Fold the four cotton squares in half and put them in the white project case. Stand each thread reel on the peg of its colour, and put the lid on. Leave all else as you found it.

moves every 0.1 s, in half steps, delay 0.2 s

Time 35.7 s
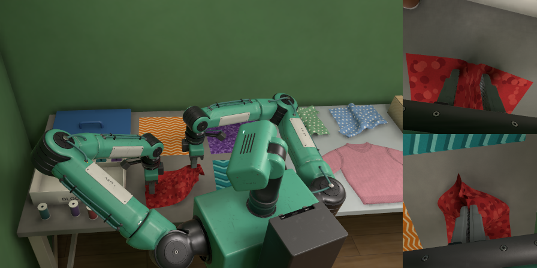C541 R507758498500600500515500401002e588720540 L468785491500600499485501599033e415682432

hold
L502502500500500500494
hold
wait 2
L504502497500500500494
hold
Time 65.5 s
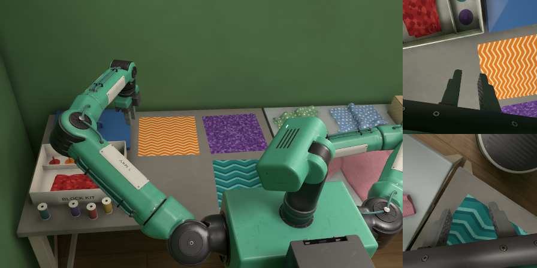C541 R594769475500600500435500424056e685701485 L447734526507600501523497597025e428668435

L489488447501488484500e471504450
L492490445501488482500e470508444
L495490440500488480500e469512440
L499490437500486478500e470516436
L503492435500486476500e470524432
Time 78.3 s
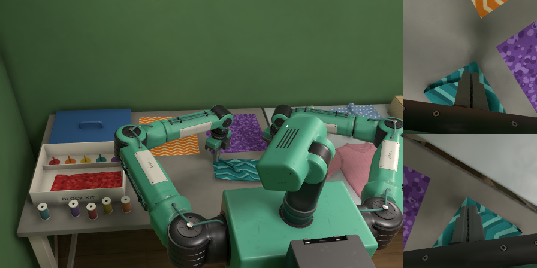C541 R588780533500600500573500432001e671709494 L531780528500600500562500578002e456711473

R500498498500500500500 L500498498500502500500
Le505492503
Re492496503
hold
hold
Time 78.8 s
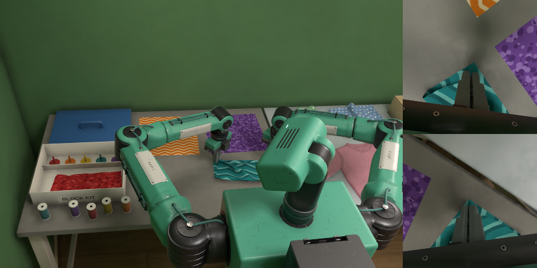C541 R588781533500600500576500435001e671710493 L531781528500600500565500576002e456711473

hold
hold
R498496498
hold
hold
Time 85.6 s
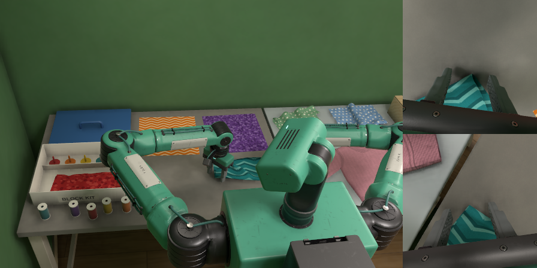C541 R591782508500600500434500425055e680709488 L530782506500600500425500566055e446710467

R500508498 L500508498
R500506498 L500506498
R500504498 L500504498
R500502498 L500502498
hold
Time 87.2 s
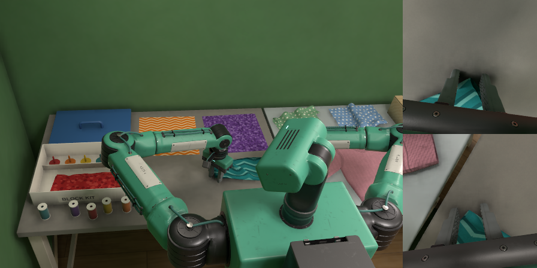C541 R591785508500600500434500425032e680710488 L530785507500600499424500565032e447712467

R494500499500500500492 L504500499500500500492
R494500499 L506500499
R494500499500500500493 L506500499502500500494
R494500499 L506500499
R494500499500500502495 L504500499500500500495
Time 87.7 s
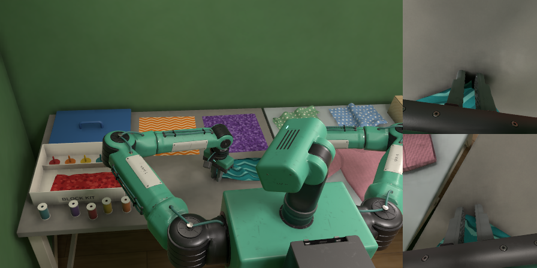C541 R591785508500600500434500424008e679710489 L531785507500600500424500565009e447712467

L504500499
R498500498 L504500499
hold
hold
hold
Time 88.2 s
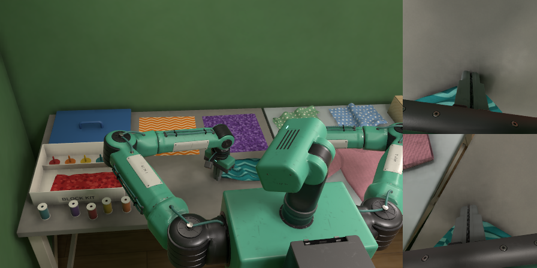C541 R590785508500600500434500425002e679711489 L531785507500600500424500565002e448712468

R498496500500496500500 L500496500502504500500
R498490500500492500500 L500490500502508500500
R499480504502488500500 L498478502500514500500
R499470506502482500500 L498470502500518500500
R499464506500476500500 L501464504500524500500
R499462508500474500500 L499462504500528500500
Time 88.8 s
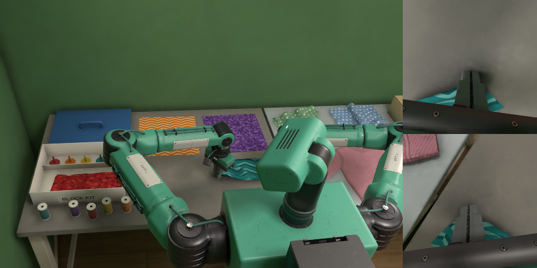C541 R590782509500600500440500420002e678710490 L531782508500600500430500571002e448711468

R500460510500472500500e498474500 L499458504500528500500
R499458508500472500500e498478500 L499456506500528500500
R499456508500472500500e496482501 L499456504500530500500
R499454508500472500500 L498456502500530502500
R499452508500470500500 L499452504500528502500
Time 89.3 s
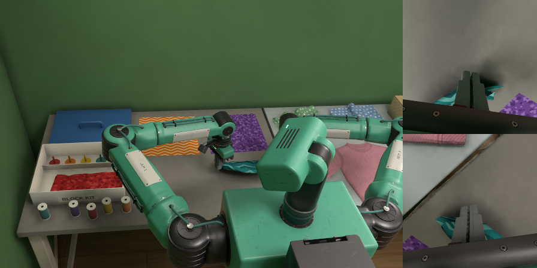C541 R589771512500600500463500407002e678704489 L531771510500600500451500587002e448706468

R499448506500470500500 L498448502500528500500e504472499
R499446506500470500500 L498446500500530500500
R499446506502470500500 L498446500500530500500
R495446505502474500500 L496446499500524500500
R492446503500478498500e487474504 L491446497500520500500
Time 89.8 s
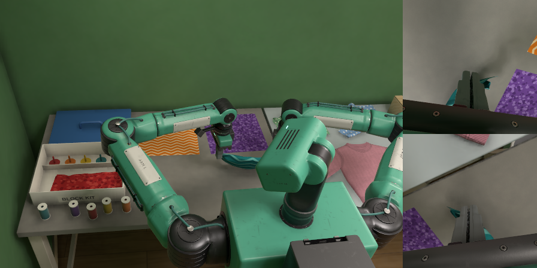C541 R589757515500600500491500400002e678699489 L531758511500600500478500598002e448699467

R486444500500484498500e483468505 L487444494500512500500
R483444497500490500500 L484444491500506500500
R481444495500494500500 L480442489
R479444494500496500500 L478442490
R479448494 L480448489500498500500
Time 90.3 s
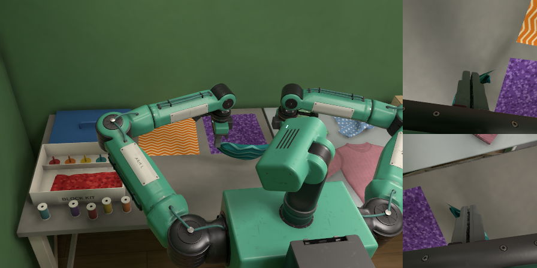C541 R586742515500600500507500400002e675691489 L528743510500600500491500600002e446692465

R483456495500498500500 L484458491e492476487
R487468496 L489470494e494482491
R493480495 L493480495
L497490496
L500496498
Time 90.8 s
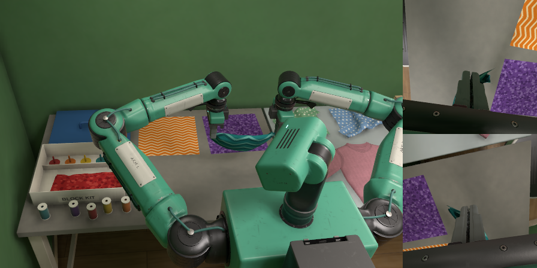C541 R581731514500600500509500400002e671686490 L523731508500600500490500600002e443686461

hold
hold
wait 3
B501500504
B505500514
B510501528
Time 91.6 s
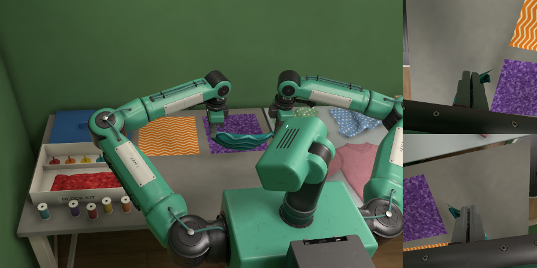C541 R581730514500600500509500400002e670685490 L523731508500600500490500600002e443686461

B514502541
B518502552
B521503561
B523503568
B524503571
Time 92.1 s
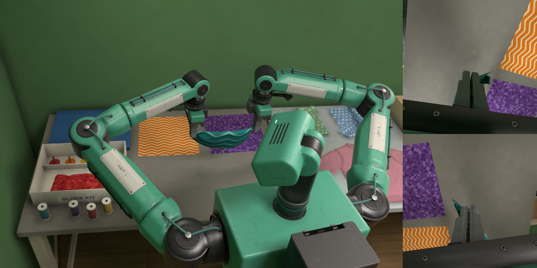C541 R559731522500600500524500403002e654685508 L502731507500600500476500597002e432686450

B524504572
B523504570
B522503565
B520502558
B516502548
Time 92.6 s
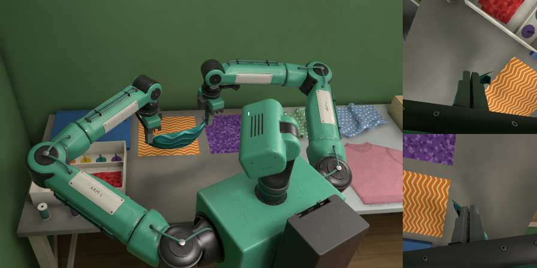C541 R515731526500600500549500413002e611685538 L464731497500600500450500587002e413686423

B512502536
B507501523
B503500510
hold
hold
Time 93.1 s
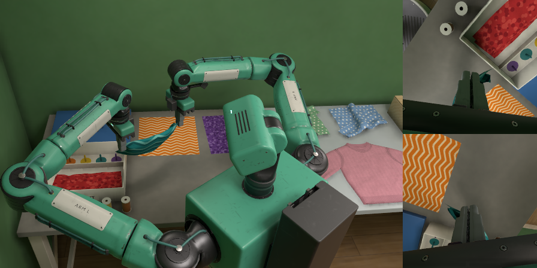C541 R492730523500600500561500421002e581685551 L446731487500600500439500579002e405686405

hold
hold
hold
hold
hold
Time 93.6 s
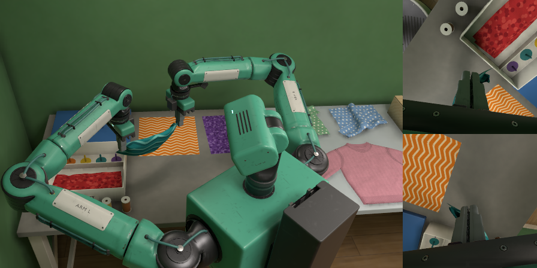C541 R493730524500600500561500421002e581685551 L446731487500600500439500579002e405686404

hold
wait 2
R495500495500504500500 L494500499
R486500492500508500500 L484500499
R476502488500512500500 L465502498
R465504484500518500500 L451504501500502500500
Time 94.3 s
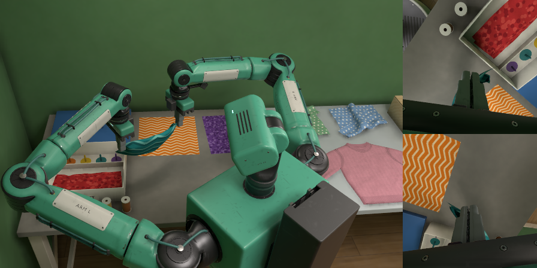C541 R492731523500600500559500419002e580685551 L445731487500600500439500579002e404686404

R454506480500524500500 L441506500
R449506477500528500500 L433506502500502500500
R447506475502530502500 L431506502
R447506475502530502500e442492482 L431504502502502500500
R447506475500528502500e439492478 L431504502
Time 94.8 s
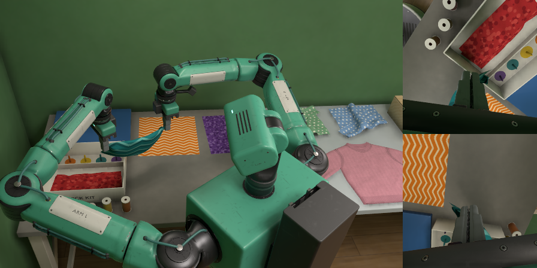C541 R480732518500600500541500409002e569684549 L430733488500600500440500580002e402689400

R445504475500528500500e441496478 L431506502500502502500
R445506475500530500500e441500476 L431506502
R444506473500530502500e445500475 L432506504500502500500
R442506474500530502500e442502472 L432506504500502500500
R443506476500530502500e442502470 L432504504500502502500
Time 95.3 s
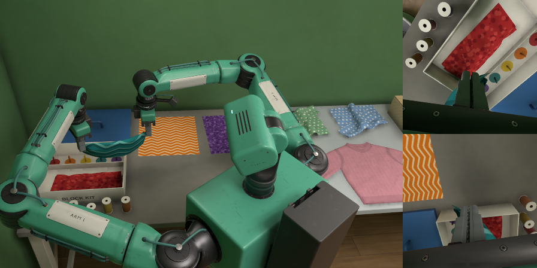C541 R464735512501600500513500401002e553682543 L410735489500600500441500581002e401692397

R442506474500530500500e441506468 L432504504500502502500
R442506474498530500500e439506464 L434504506500502502500
R440508472500530502500e442506462 L434506506500502502500
R441506474500530502500e442506458 L434506506500502502500
R447504475500528502500 L440504505
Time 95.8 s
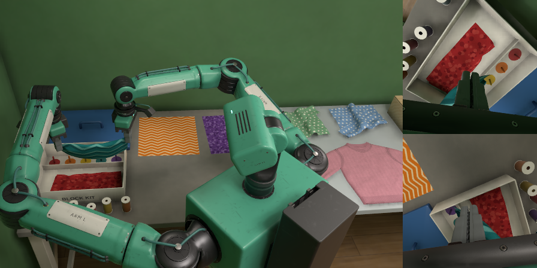C541 R447737505501600500484500401002e537682534 L390737491500600500443500582002e401693398

R456504479500524502500 L452502504500502500500
R469502487500516502500 L468500504
R482500493500510500500 L480500502
R495500495
R502498498500502502500
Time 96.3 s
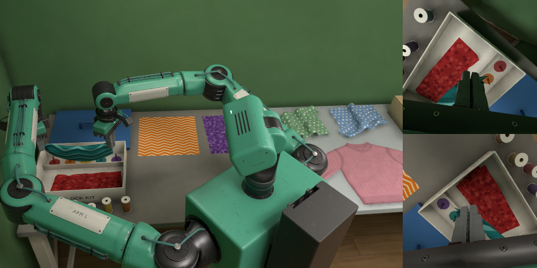C541 R434738499500600500463500407002e524684524 L376739492501600500445501583002e402695403

L504496499500500502500
hold
hold
L502498500
hold
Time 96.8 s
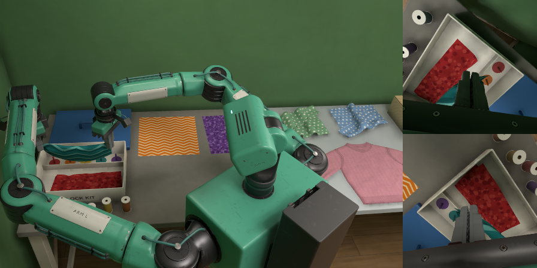C541 R433738499500600500462500408002e523684523 L375739492500600500445500583002e402695403

R506498501
hold
hold
hold
hold
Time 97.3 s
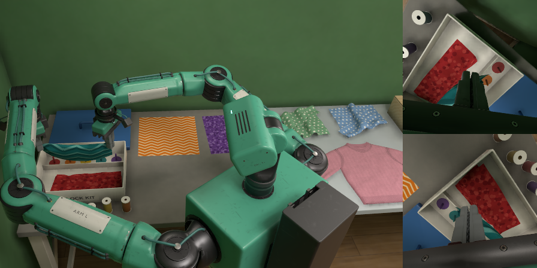C541 R433738499500600500462500408002e524684524 L375739492500600500445500583002e402695403

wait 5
R502508502 L503506504
R501518506500502500500 L501516506500498500500e504504511
R500528512500504500500 L500528510500496500500
R500536514500506500500 L500534514500496500500
R499540516 L501538516500494500500
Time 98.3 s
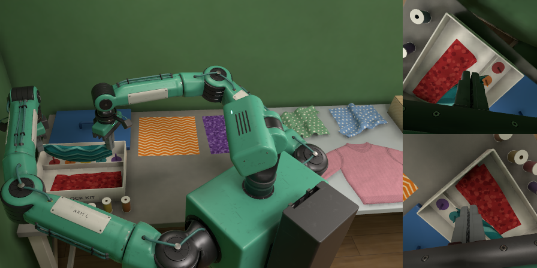C541 R433741500500600500461500408002e523685524 L375741493500600500444500583002e402695403

R499538514500504500500e496520501 L499538514
R500538514500506500500 L500538512500496502500
R500536510500506502500 L502536510502494502500
R503532504500506502500 L501532504502494500500
R504530497500506500500 L501530496500494500500
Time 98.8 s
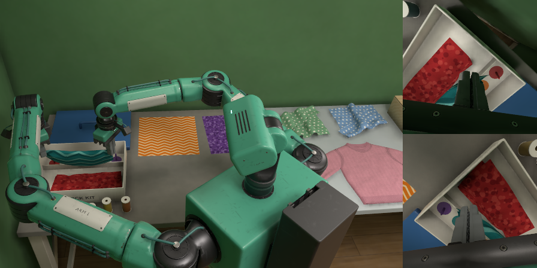C541 R432752504500600500457500410002e523690525 L374752497500600500441500580002e403700407

R502528489500504500500 L504526489500494500500
R503526485500504500500 L504524487500496500500
R505524485500506500500 L503524485500496500500e497508494
R505522485500506500500 L505524485500494500500
R505520483500506500500 L505520483500494500500
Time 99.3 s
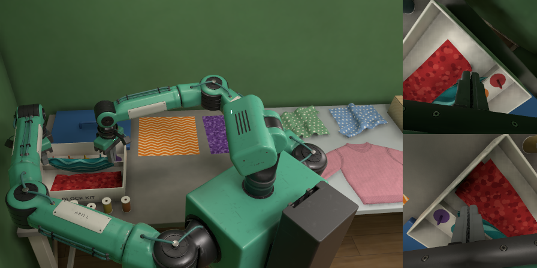C541 R432761503500600500453500412002e522695525 L374761496500600500436500577002e402705406

R504520479 L504520479500496500500
R504522479500504502500e491510494 L504520479500496500500
R504522479500506502500e495508495 L504520479500494500500
R504520479e488512492 L506520479
R506520479500504500500 L506520479500496500500
